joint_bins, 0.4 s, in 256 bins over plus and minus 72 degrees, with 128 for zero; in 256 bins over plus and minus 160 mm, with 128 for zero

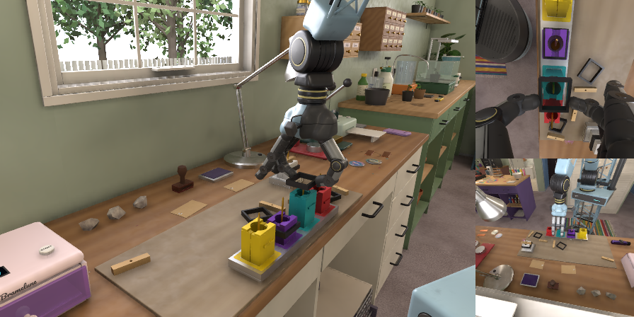R joints -9 25 -7 121 5 33 -29, 611 22 127, 1 -1 -100, 89 45 1, 48, tips 0 -38 159, 30 103 174, 0 34 161, -30 96 175. Torso joints 471. Camera 32 463 415, 86 -40 -32, -42 -91 1

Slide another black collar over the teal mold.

128 129 128 129 128 126 128 57 128 128 128 128 128 128 128 128 128 128 128 128 128
